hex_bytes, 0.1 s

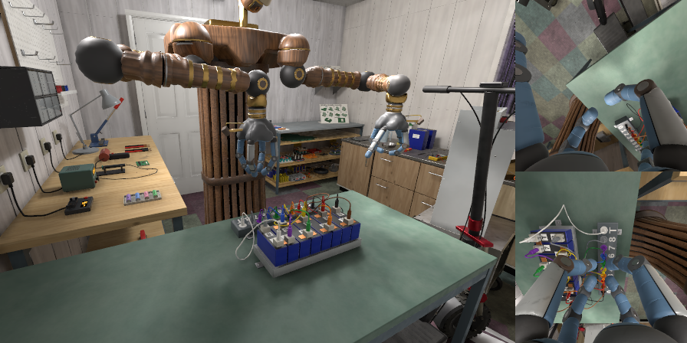R 0 280 826, 1 100 0, 32 0 95, 30, tips 0 -25 179, 25 0 179, 0 25 179, -25 0 179. L 560 280 1050, 0 100 0, 59 0 -81, 24, tips 0 22 163, 146 0 157, 0 -22 163, -146 0 158. Base. Camera 529, 0 33 94, 100 -1 0

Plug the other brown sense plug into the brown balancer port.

7FA801801800800800D8E800800800800800800800800800800800800800800800800800800E06800800800800800800800800800800800800800800800
